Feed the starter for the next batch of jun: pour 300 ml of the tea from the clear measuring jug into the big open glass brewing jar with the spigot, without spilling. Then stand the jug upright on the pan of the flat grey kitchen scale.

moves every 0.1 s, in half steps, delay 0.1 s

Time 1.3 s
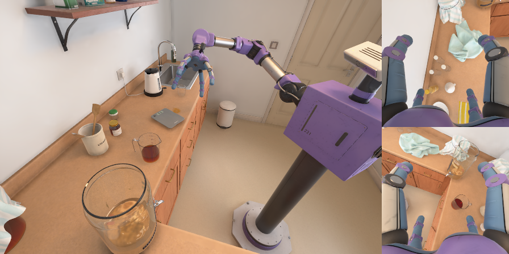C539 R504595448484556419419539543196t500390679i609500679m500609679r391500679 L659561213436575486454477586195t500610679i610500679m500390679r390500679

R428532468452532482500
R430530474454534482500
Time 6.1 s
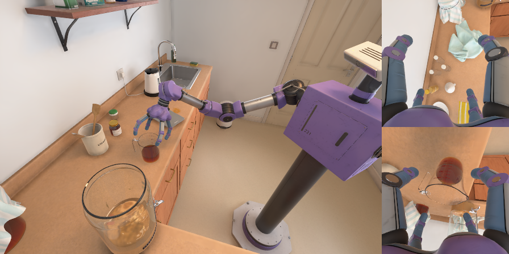C539 R454666430467587462548481414165t500406679i590500680m500590679r410500680 L659561213436575485454477586195t500610679i610500679m500390679r390500679

R480552476500500500500
R484546482t500499500
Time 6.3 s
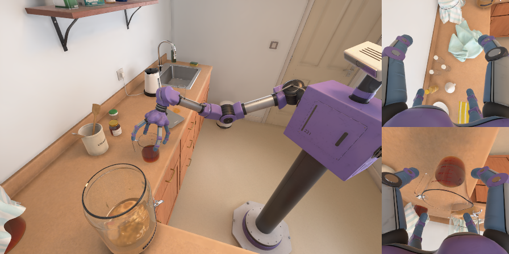C539 R451673427468587462548481415169t500406679i593500679m500594679r407500679 L659561213436575485454477586195t500610679i610500679m500390679r390500679

R488540488500500502500
R492536490
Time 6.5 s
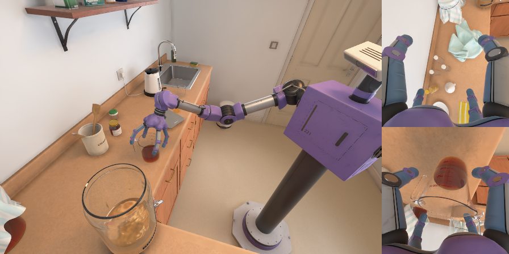C539 R450677425468587462548480415170t500405679i594500679m500595679r406500679 L659561213436575485454477586195t500610679i610500679m500390679r390500679

R494530494
R496522496
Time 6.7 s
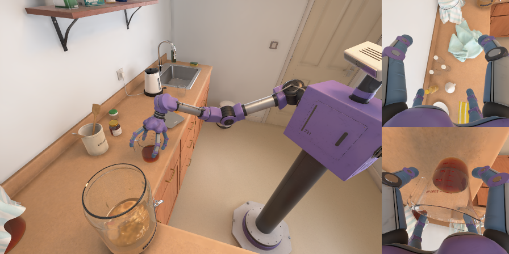C539 R449681424468587462549480415171t500405679i594500679m500595679r406500679 L659561213436575486454477586195t500610679i610500679m500390679r390500679

R498512498
R500504500
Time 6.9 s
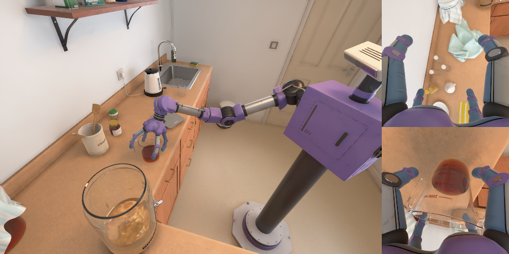C539 R448683424468587462548481415171t500405679i594500679m500595679r406500679 L659561213436575486454477586195t500610679i610500679m500390679r390500679

hold
hold
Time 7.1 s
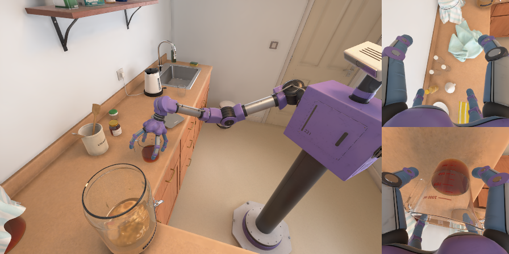C539 R448683424467587462548481415171t500405679i594500679m500595679r406500679 L659561213436575486454477586195t500610679i610500679m500390679r390500679

Rt500507500i495500500m500495500r505500500
hold
Ri495500500m500495500r505500500
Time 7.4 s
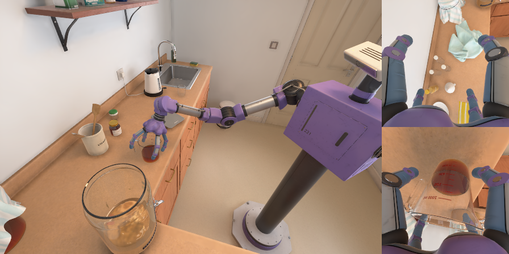C539 R448683424467587462548481415168t500406679i594500679m500594679r406500679 L659561213436575486454477586195t500610679i610500679m500390679r390500679

Ri495500500m500495500r505500500
Ri495500500m500495500r505500500
Rt500501500i495500500m500495500r505500500
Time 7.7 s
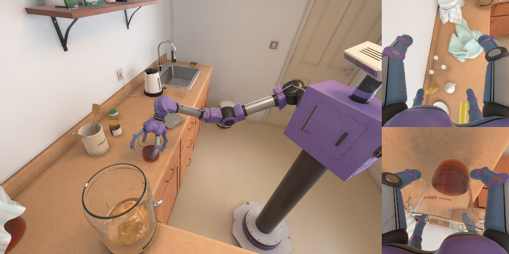C539 R448683424467587462548481415157t500412679i588500679m500588679r412500679 L659561213436575486454477586195t500610679i610500679m500390679r390500679

Rt500503500i495500500m500495500r505500500
Rt500503500i495500500m500495500r505500500
Rt500504500i499500500m500495500r505500500
Rt500504500m500495500r505500500
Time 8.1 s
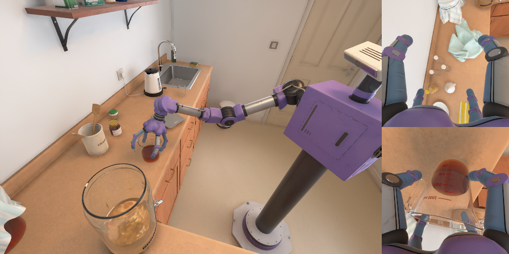C539 R449683424467587462548481415149t500414679i584500679m500582679r418500679 L659561213436575486454477586195t500610679i610500679m500390679r390500679

Rt500504500m500495500r505500500
Rt500504500m500495500r505500500
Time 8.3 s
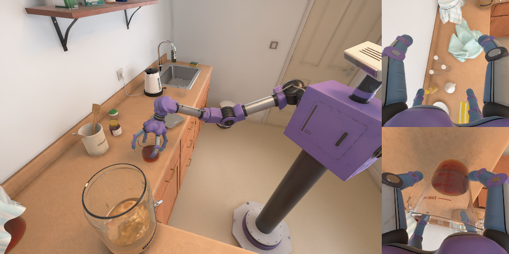C539 R449683424467587462548481415143t500417679i584500679m500580679r421500679 L659561213436575486454477586195t500610679i610500679m500390679r390500679

Rt500504500m500495500r505500500
Rm500495500r505500500
Rt500503500m500495500r505500500
Rt500503500m500495500r505500500
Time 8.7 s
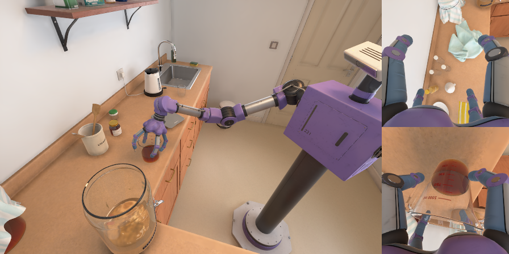C539 R448683424467587462548481415133t500421679i584500679m500574679r426500679 L659561213436575486454477586195t500610679i610500679m500390679r390500679

Rt500503500m500495500r505500500
Rt500504500m500495500r505500500
Rt500505500m500495500r505500500
Rt500505500m500495500r505500500
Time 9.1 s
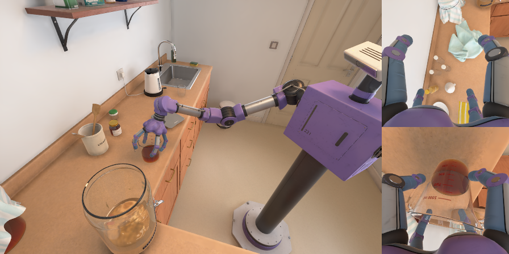C539 R448683424467587462548481415125t500425679i584500679m500569679r431500679 L659561213436575486454477586195t500610679i610500679m500390679r390500679

Rt500505500m500495500r505500500
Rt500505500m500495500r505500500
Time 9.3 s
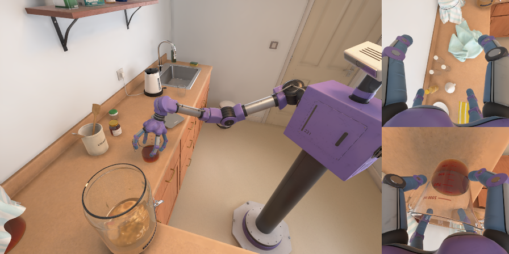C539 R448683424467587462548481415119t500428679i584500679m500566679r434500679 L659561213436575486454477586195t500610679i610500679m500390679r390500679

Rt500505500m500495500r505500500
Rt500505500m500495500r505500500
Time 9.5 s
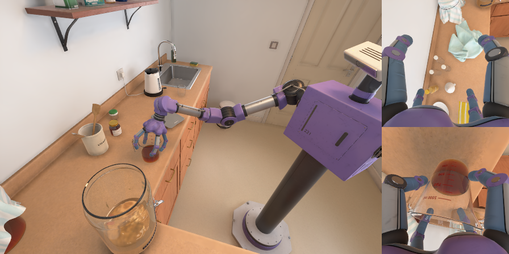C539 R448683424467587462548481415113t500431679i584500679m500563679r437500679 L659561213436575486454477586195t500610679i610500679m500390679r390500679

Rt500499500m500495500r505500500
Rt500499500m500495500r501500500
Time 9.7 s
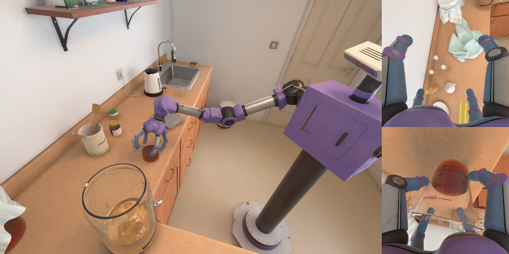C539 R448683424467587462548481415109t500433679i584500679m500561679r439500679 L659561213436575486454477586195t500610679i610500679m500390679r390500679

Rt500513498i480500500m500483496r517500496
Rt500527494i460500496m500465489r535500489
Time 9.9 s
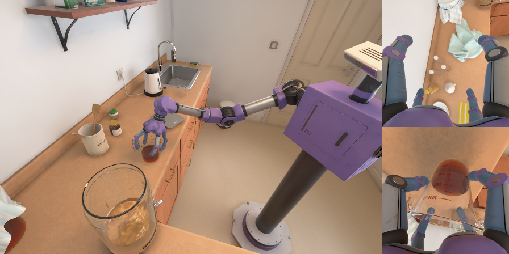C539 R448683424467587462548481415109t500432679i584500679m500559679r440500679 L659561213436575486454477586195t500610679i610500679m500390679r390500679

R500500500t500537489i445500489m500452479r549500479
hold
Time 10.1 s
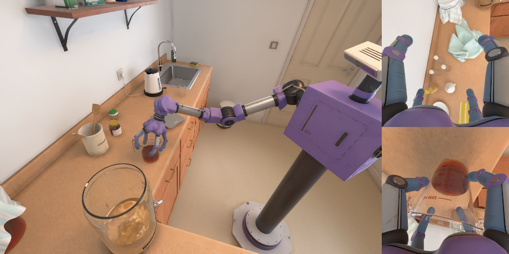C539 R448683424467587462548481415104t500434679i582500679m500558678r442500678 L659561213436575486454477586195t500610679i610500679m500390679r390500679

Rr545501481
hold
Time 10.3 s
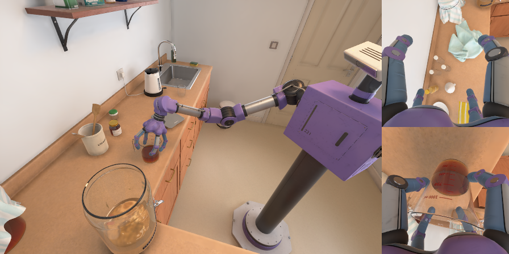C539 R448683424467587462548481415103t500435678i581501679m500557678r444500677 L659561213436575486454477586195t500610679i610500679m500390679r390500679

hold
R500484498
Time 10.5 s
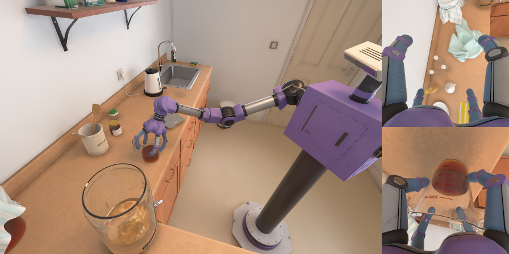C539 R448683424468587462548481415103t500435678i581501679m500557678r444500677 L659561213436575486454477586195t500610679i610500679m500390679r390500679

R498464496
R494436486
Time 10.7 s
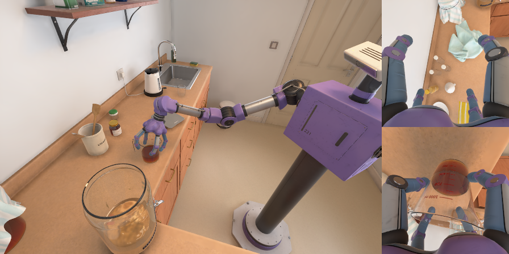C539 R449683424468587462548481415103t500435678i581501679m500557678r445500677 L659561213436575486454477586195t500610679i610500679m500390679r390500679

R494416476
R490406462
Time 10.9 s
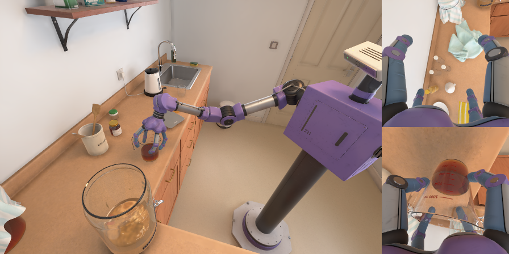C539 R448677423467587462548481415103t500435678i581501679m501557678r445500677 L659561213436575486454477586195t500610679i610500679m500390679r390500679

R486402452
R482404446
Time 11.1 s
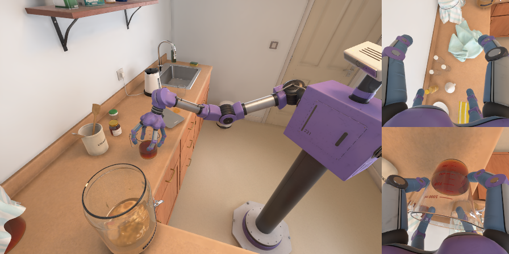C539 R447667419467586462548481415103t500435678i581501679m501557678r445500677 L659561213436575485454477586195t500610679i610500679m500390679r390500679

R480406442
R480408440502500506500r544502482
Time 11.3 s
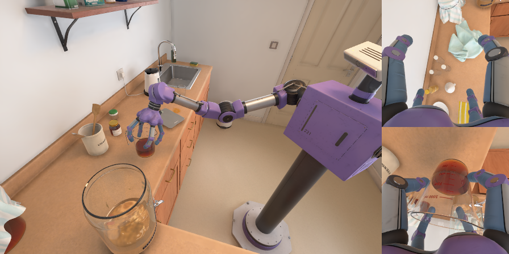C539 R445657413467586462548481415103t500435678i581501679m501557678r445500677 L659561213436575485454477586195t500610679i610500679m500390679r390500679

R482408438502500512500
R484410438504500520500
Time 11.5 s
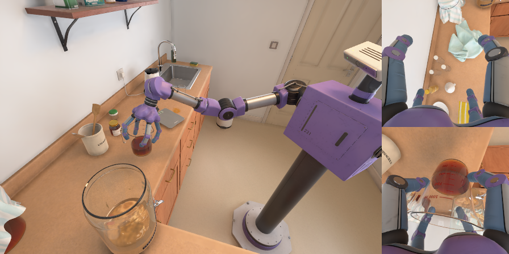C539 R443648407466586462549482415103t500435678i581501679m501557678r445500677 L659561213436575485454477586195t500610679i610500679m500390679r390500679

R482412436504500524500
R484414434506500528500
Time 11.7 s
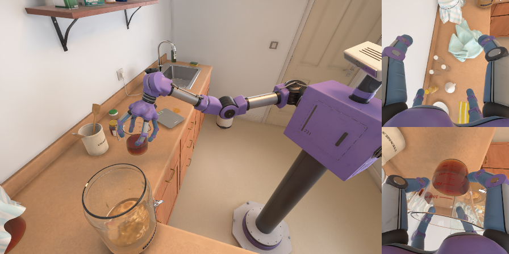C539 R441638400461584463550486414103t500435678i581501679m501557678r445500677 L659561213436575485454477586195t500610679i610500679m500390679r390500679

R484414434506502530500
R486416430506502532500
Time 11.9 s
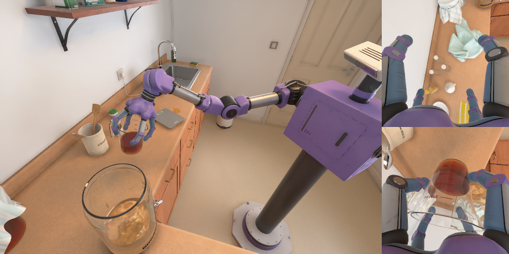C539 R438629393453581465551493414103t500435678i581501679m501557678r445500677 L659561213436575485454477586195t500610679i610500679m500390679r390500679

R486418428506500534500
R488422424506500536500
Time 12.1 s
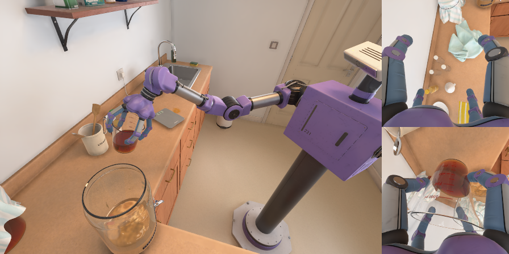C539 R436620386444576467551501414103t500435678i581501679m501557678r445500677 L659561213436575485454477586195t500610679i610500679m500390679r390500679

R490426422506500536500
R492432418506500536500
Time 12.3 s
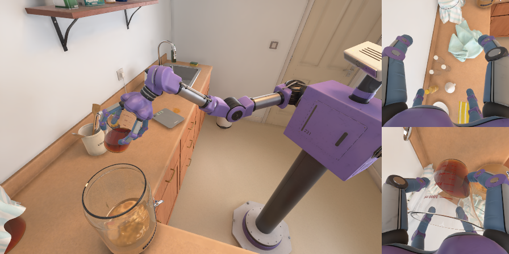C539 R434611377434569469551509414103t500435678i581501679m501557678r445500677 L659561213436575485454477586195t500610679i610500679m500390679r390500679

R492438418504500534500
R496450416504500530500
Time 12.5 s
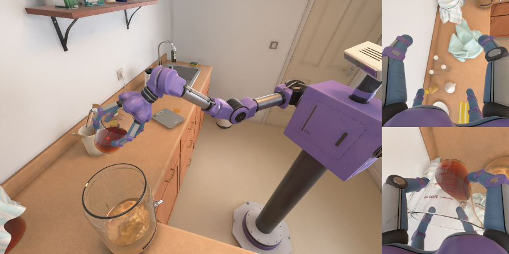C539 R433604369426561470549518415103t500436678i581501679m501557678r445500677 L659561213436575485454477586195t500610679i610500679m500390679r390500679

R498460414504500526500
R502470416504500522500
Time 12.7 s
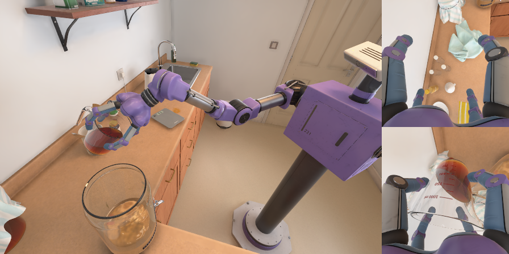C539 R432598360420553471547524415103t500436678i581501679m501557678r445500677 L659561213436575485454477586195t500610679i610500679m500390679r390500679

R504480424504500518500r543502483
R504488442502500514500
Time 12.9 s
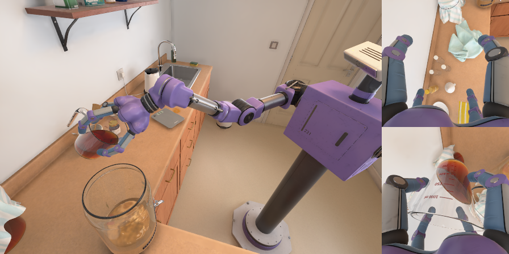C539 R432595351416547472545529415102t500436678i581501679m501557678r445500677 L659561213436575485454477586195t500610679i610500679m500390679r390500679

R504494460500500508500
R502500480
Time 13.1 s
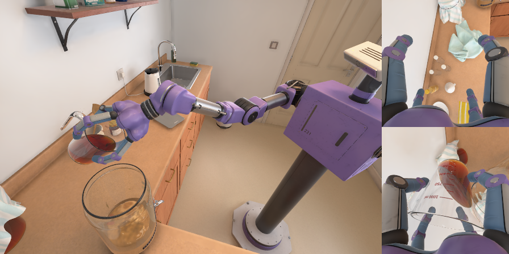C539 R432593343414542472543533416102t500436678i581501679m501557678r445500677 L659561213436575485454477586195t500610679i610500679m500390679r390500679

R500500494500500502500t500536489i444499487m499451479r546500480
hold
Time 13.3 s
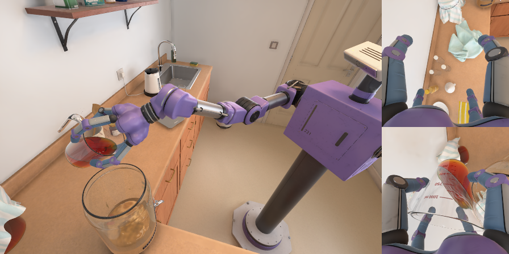C539 R432593341413542472543533416102t500436678i581501679m501558678r445500677 L659561213436575485454477586195t500610679i610500679m500390679r390500679

hold
R498504494502500508500
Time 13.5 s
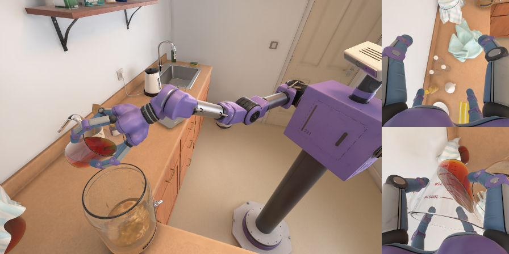C539 R432593341413541472543533416102t500436678i581501679m501557678r445500677 L659561213436575486454477586195t500610679i610500679m500390679r390500679

R494510488504500518500
R490516480504500524500
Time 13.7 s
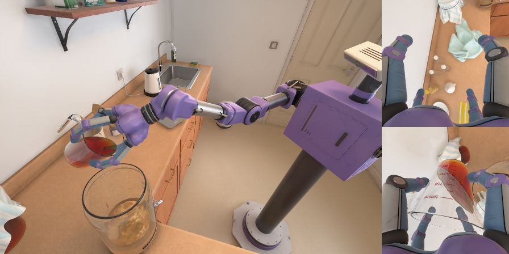C539 R432593341412540473542534416102t500436678i581501679m501557678r445500677 L659561213436575486454477586195t500610679i610500679m500390679r390500679

R488514476504500530500
R490512474506500530500
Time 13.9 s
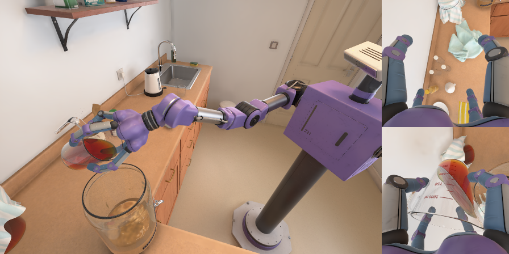C539 R431595339409533473539539416102t500436678i581501679m501557678r445500677 L659561213436575486454477586195t500610679i610500679m500390679r390500679

R494508476506498526500
R498500482502498518500
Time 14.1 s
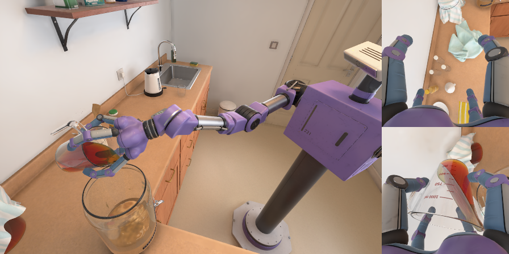C539 R429596336406523474534545417102t500436678i581501679m501557678r445500677 L659561213436575486454477586195t500610679i610500679m500390679r390500679

R500500490500500508500
R500498496500500504500
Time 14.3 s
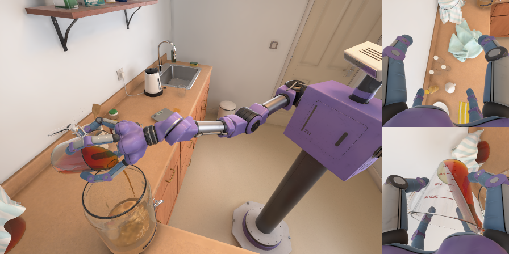C539 R429597334405517473532548418102t500436678i581501679m501557678r445500677 L659561213436575486454477586195t500610679i610500679m500390679r390500679

R500498498502500504500
R500500500502500504500
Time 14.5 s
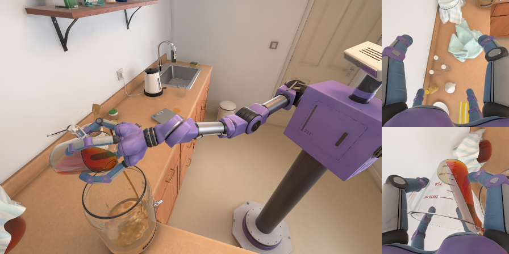C539 R429596333405515473531548418102t500436678i581501679m501557678r445500677 L659561213436575486454477586195t500610679i610500679m500390679r390500679

R500498498
R500498498500500504500
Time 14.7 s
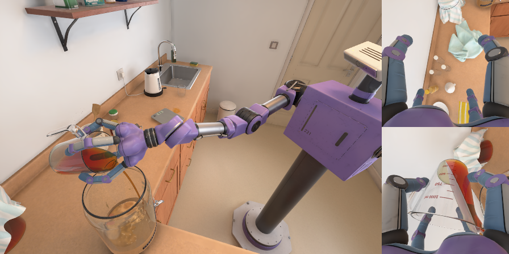C539 R429597333405514473530549418102t500436678i581501679m501557678r445500677 L659561213436575486454477586195t500610679i610500679m500390679r390500679

hold
R500500498502500504500
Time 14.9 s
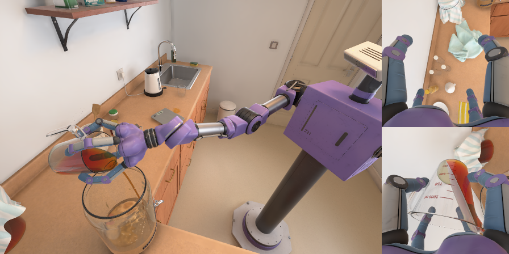C539 R429596333405513473530549418102t500436678i581501679m501557678r445500677 L659561213436575486454477586195t500610679i610500679m500390679r390500679

R500496498502500506500
R500498498
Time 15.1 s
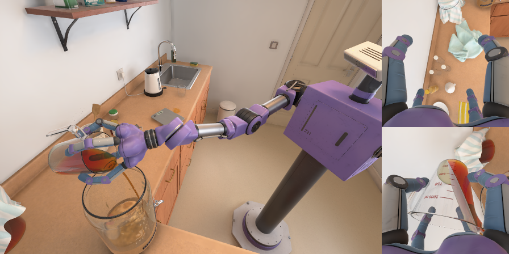C539 R429597333404512473529550419102t500436678i581501679m501557678r445500677 L659561213436575486454477586195t500610679i610500679m500390679r390500679

R500498498500500504500
R500498498500500504500
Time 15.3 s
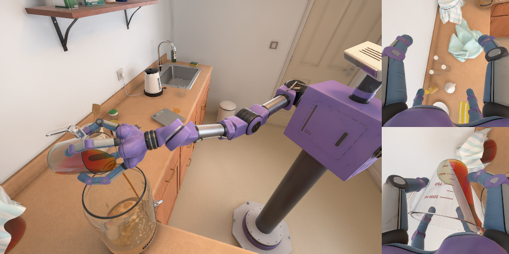C539 R428597332404511473528551419102t500436678i581501679m501557678r445500677 L659561213436575486454477586195t500610679i610500679m500390679r390500679

R500498498502500504500
R498498500502500504500
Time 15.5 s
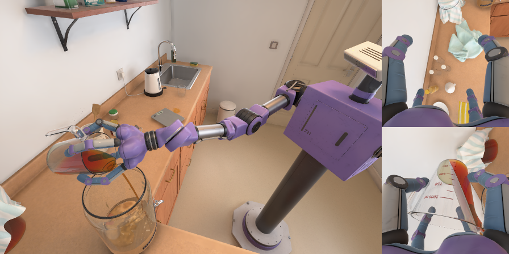C539 R428596332404510473528551419102t500436678i581501679m501557678r445500677 L659561213436575486454477586195t500610679i610500679m500390679r390500679

R500498500500500506500
R500498498500500506500
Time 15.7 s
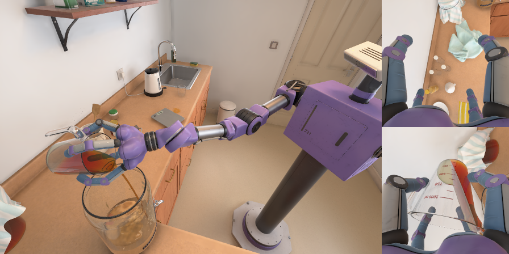C539 R428596332404509473527552419102t500436678i581501679m501557678r445500677 L659561213436575486454477586195t500610679i610500679m500390679r390500679

hold
R500498498502500504500
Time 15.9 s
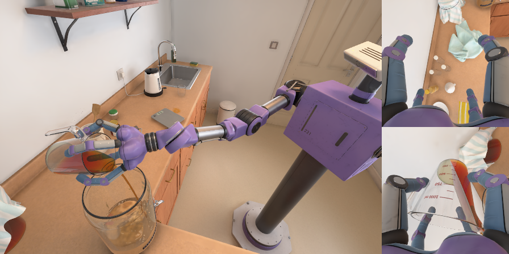C539 R428596332404506473526553419102t500436678i581501679m501557678r445500677 L659561213436575486454477586195t500610679i610500679m500390679r390500679

R500498498502500506500
R500498498
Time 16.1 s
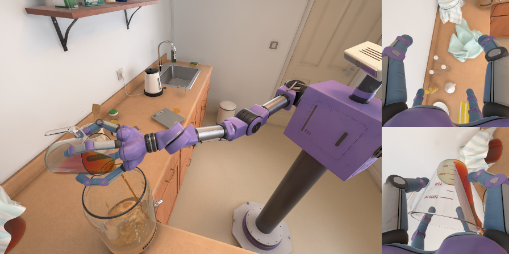C539 R428596332404506473525553419102t500436678i581501679m501557678r445500677 L659561213436575486454477586195t500610679i610500679m500390679r390500679

R500498498500500504500
R500498498500500506500
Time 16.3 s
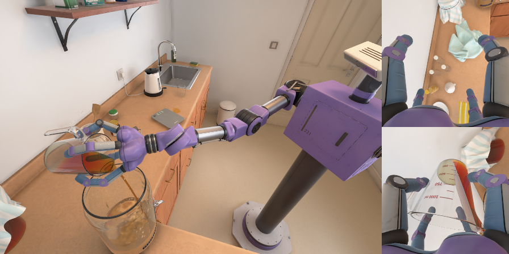C539 R428596331404504473525554420102t500436678i581501679m501557678r445500677 L659561213436575486454477586195t500610679i610500679m500390679r390500679

R500500498
R500498498502500504500
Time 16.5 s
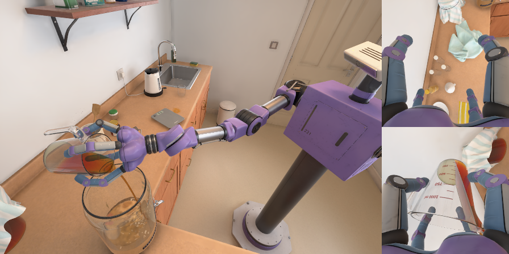C539 R428596331404502473523555420102t500436678i581501679m501557678r445500677 L659561213436575486454477586195t500610679i610500679m500390679r390500679

R500496498502500506500
hold
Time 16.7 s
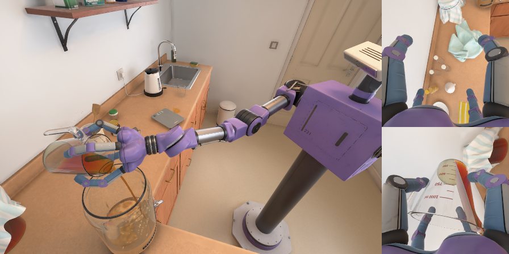C539 R428596331404501473523555420102t500436678i581501679m501557678r445500677 L659561213436575486454477586195t500610679i610500679m500390679r390500679

R500498498500500504500
R500496498500500504500
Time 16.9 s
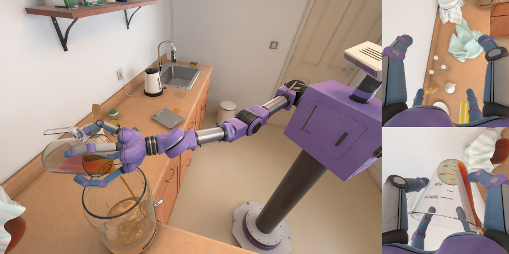C539 R428595331404500473522556420102t500436678i581501679m501557678r445500677 L659561213436575486454477586195t500610679i610500679m500390679r390500679

R500498498502500504500
hold
